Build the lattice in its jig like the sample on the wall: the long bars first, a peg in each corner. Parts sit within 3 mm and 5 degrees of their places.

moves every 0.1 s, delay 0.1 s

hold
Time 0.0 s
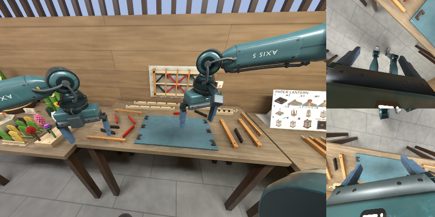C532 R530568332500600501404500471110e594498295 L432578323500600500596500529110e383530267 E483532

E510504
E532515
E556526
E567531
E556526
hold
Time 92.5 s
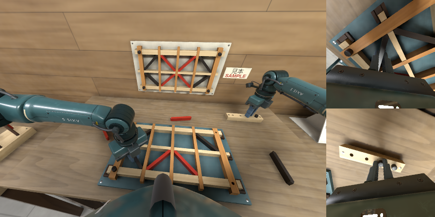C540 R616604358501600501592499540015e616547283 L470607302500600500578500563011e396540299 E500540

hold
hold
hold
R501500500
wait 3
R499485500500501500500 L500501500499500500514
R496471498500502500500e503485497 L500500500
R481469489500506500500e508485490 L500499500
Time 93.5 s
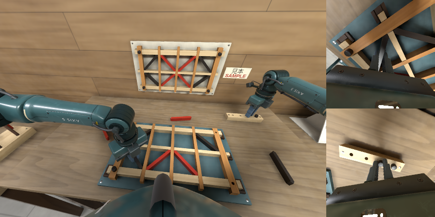C540 R615599358501600501592499538015e616545282 L470607302499600499578501563020e396540299 E500540

R464477480500510500500e510491488 L500495499
R454488475500513500500e509500488 L500484500
R450496474499514500500e507501489 L497475502501500500507
R449501473499513501500 L485474512
R448501472499513501500 L472480522
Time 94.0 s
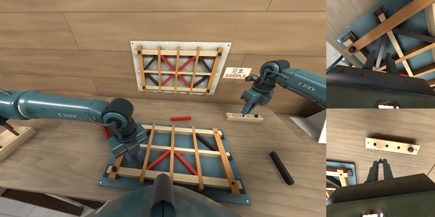C540 R595592347501600501598499520015e620543276 L469600302500600500578500562032e393536297 E500540

R448500472500513501500 L462489529499501500500
R448500473500513500500 L460495531
R450501475499513500500 L459498532
R454503477499512501500 L460500532
R464506481500510501500 L459500532501501500500e484500481
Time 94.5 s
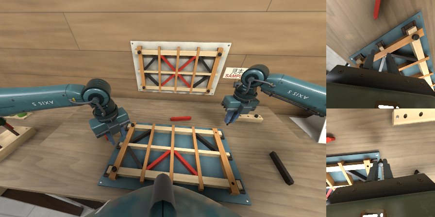C540 R566593333500600501600500495015e619544279 L448595320500600499579501562032e381536285 E500540

R476509487500507501500 L459500531e489498485
R489507494e498500503 L461499530
R497503499 L465499528
L472499522500501500500
L480500515
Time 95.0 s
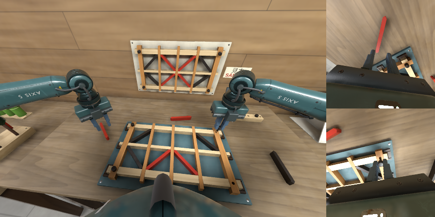C540 R560595329499600501599501489015e617544281 L430594333500600499579501561032e377535280 E500540

L490500508
L497500503
hold
hold
hold
R500503500500501500500 L500512500
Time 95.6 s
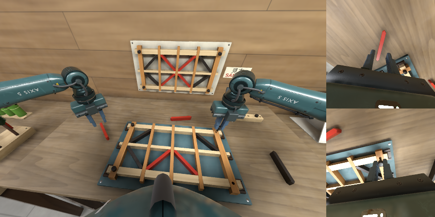C540 R560595329499600501599501489015e617544281 L426594336500600499580501560032e377536280 E500540

R499506501 L500523500
R499508501 L499529500
R500507500 L499528500
R501508500 L500523500
R500510500 L501517500500500500468
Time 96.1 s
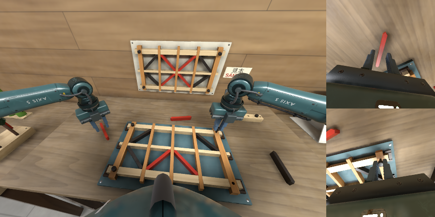C540 R560598329499600501599501488015e617546281 L425606336500600499580501560032e377540280 E500540

R500511500 L500509500
R500511500
R500507500 L500500500
hold
hold
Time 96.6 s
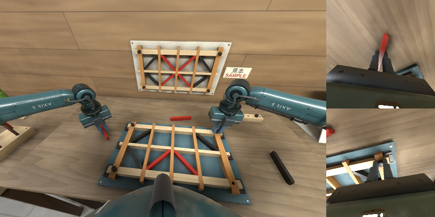C540 R560602329500600501599500488015e617547281 L426610336500600499580501560011e377541281 E500540

hold
hold
R500501500500500500514 L500485500
R500500500 L503470499
R500499500 L518464497501500501500
R500495500 L534469493501499501500e511486514
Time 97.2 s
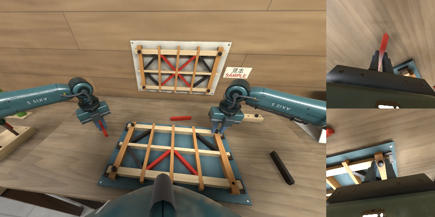C540 R560602329500600501599500488029e617547281 L430599335499600500580501561011e378538281 E500540

R502485501 L547480491e517488521
R507476503 L553492490500499501500e525492528
R523479510 L556500490e529495530
R539487517 L557500490501500501500e532497530
R548495520 L556500490e536497529
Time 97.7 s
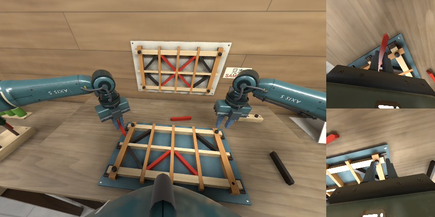C540 R571594334500600501599500488029e619544278 L459595330497600501579501561011e391535295 E500540

R548498521 L556501490501499500500
R548500521500500499500 L556501490501499500500
R549500520 L556500490
R549500520 L554500491501500501500
R548500521 L550502491
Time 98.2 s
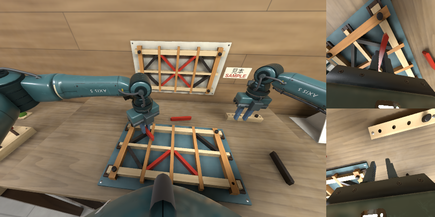C540 R595593344500600500599500488029e622543274 L485595325496600503578501562011e414533308 E500540

R548500521 L538507493501500500500
R548499521 L524510496
R546499520 L511507498
R542499519
R533500515
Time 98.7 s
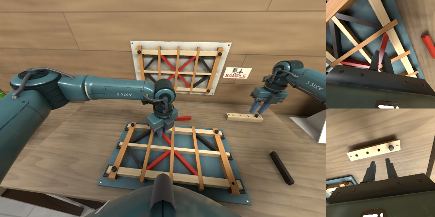C540 R620593354501600500599499488029e619543279 L497598323496600504578501562011e425535311 E500540

R523499511
R512499506
hold
hold
hold
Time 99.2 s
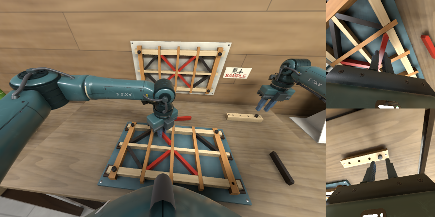C540 R626593357501600500599499488029e617543282 L497598323496600504578501562011e425535311 E500540

R499501501 L499500501501499500500
R497501503500499500500 L497500501 B499499499
R492500506 L494500502500499500500 B498497497
R488500509500499500500 L490500503 B496494494
R484500512500498500500 L486500504500499500500 B495492491
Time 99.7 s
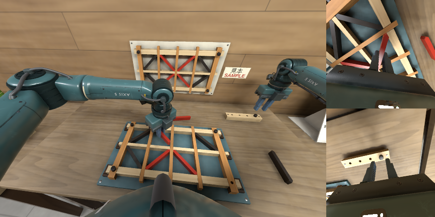C540 R623593359501600500599499489029e615543284 L494598324496600504577500563011e422535311 E500540

R480500514 L483500505500498500500 B494490489
R477499516500498500500 L480500506500497500500 B493489488
R474500518500497500500 L478500507500497501500 B492487487
R473500519501497500500 L477500507500497501500 B492487486
R473500518501497500500 L477500506500497500500 B492487486
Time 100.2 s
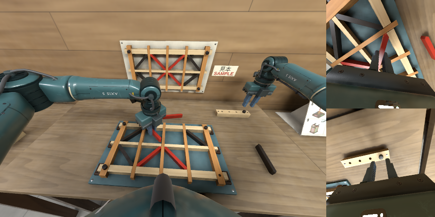C540 R611593368501600501600499494029e607543293 L484598327495600504574501567011e413535308 E500540

R473500518 L477500506 B492487487
R474499517500497500500 L478500505500498500500 B493488487
R478500514 L482500504500498500500 B494489488
R481500511500498500500 L484500504500498500500 B495491490
R485500509 L488500503500498500500 B496493493
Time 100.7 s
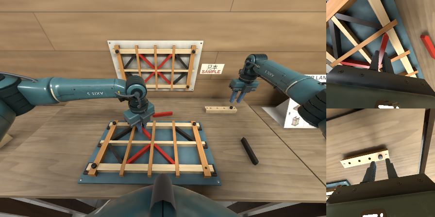C540 R599593376501600501600499498029e597542300 L473598330496600504572500570011e404535304 E500540

R490500506500499500500 L491500502 B497495495
R495501503
R498500501
hold
R500500500
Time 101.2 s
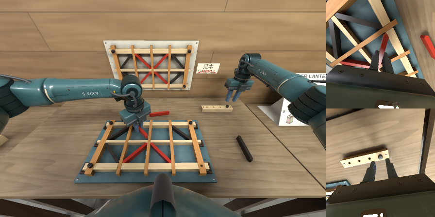C540 R596593377501600501600499499029e594542302 L471598330496600504571500570011e403536303 E500540

hold
hold
hold
R500508500 L500501500498499499500
R500517501 L500503500497499499500
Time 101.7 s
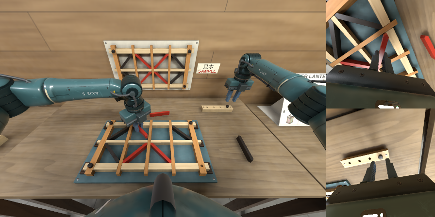C540 R596595377501600501600499499029e594542302 L471599330496600502571501571011e403536303 E500540

R500522501 L500504500497499499500
R500520501 L500505500
R501517499 L501507499
R500512500500500500471 L501509499
R500507500 L501510499499500498500
